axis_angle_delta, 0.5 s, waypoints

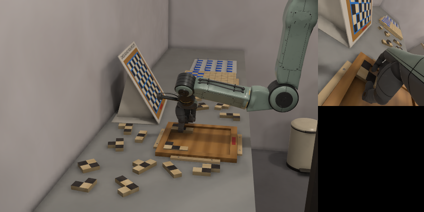R 470 100 18, 2 2 -100, 49 -87 -1, 19, tips 22 29 128, 23 83 130, 8 53 87, -14 49 78. Base. Camera -424 1293 660, 61 -71 -34, -76 -65 0

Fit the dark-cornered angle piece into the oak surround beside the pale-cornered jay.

position: 0.1 -0.1 1.0; rotation: -0.96 -0.22 0.17 0.6; gripper: 2.0; thumb: 0.0 0.0 0.0; index: 0.0 0.0 0.0; middle: 0.0 0.0 0.3; ring: 0.0 0.0 0.2
base: 0.1 0.0 0.0
